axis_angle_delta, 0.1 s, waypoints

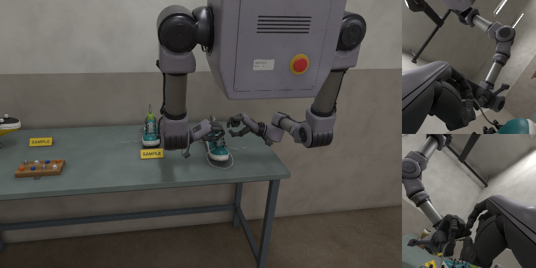R 396 -25 960, 11 93 -35, 2 35 94, 6, tips 16 31 108, 22 62 110, 5 44 74, -11 40 66, -27 38 59. L 387 -8 938, 14 -94 -31, 29 34 -89, 0, tips 15 -39 109, 21 -49 110, 5 -44 69, -12 -41 60, -27 -38 55. Base. Camera -737 297 1496, 89 -16 -43, -17 -99 3

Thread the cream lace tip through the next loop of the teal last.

right position: -2.4 -0.2 0.7; rotation: -0.77 0.48 -0.42 10.2; gripper: 0.7; thumb: 0.0 0.1 0.0; index: 0.0 0.0 0.0; middle: 0.0 0.0 0.0; ring: 0.0 0.0 0.0; little: 0.0 0.0 0.0
left position: -0.6 0.8 -0.9; rotation: 0.63 0.72 0.31 12.5; thumb: 0.1 -0.4 -0.2; index: 0.0 0.4 -0.2; middle: 0.0 0.0 0.0; ring: 0.0 0.0 0.0; little: 0.0 0.0 0.1
base: 0.0 0.0 0.0
